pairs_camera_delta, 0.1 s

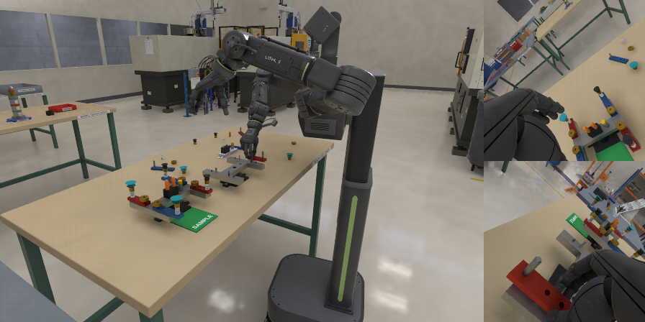R 42 -21 1261, 3 95 32, -50 29 -81, 18, tips 13 22 105, 20 53 106, 5 53 105, -8 35 47, -18 35 43. L -91 -145 861, 0 93 36, 93 13 -35, 81, tips 13 10 103, 18 -89 104, 3 -89 105, -11 -90 102, -24 -88 86. Base. Camera 521, 0 -93 -36

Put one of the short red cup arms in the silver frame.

R: position x=+0 y=+7 z=+3 grip=-15 thumb thumb_x=+3 thumb_y=+26 thumb_z=-9 index index_x=-2 index_y=-12 index_z=-4 middle middle_x=-1 middle_y=-12 middle_z=-5 ring ring_x=+0 ring_y=-1 ring_z=+1 little little_x=+0 little_y=+0 little_z=+0 | L: position x=+0 y=+0 z=+0 | base forward=+0 left=+0 turn_left=+0.0
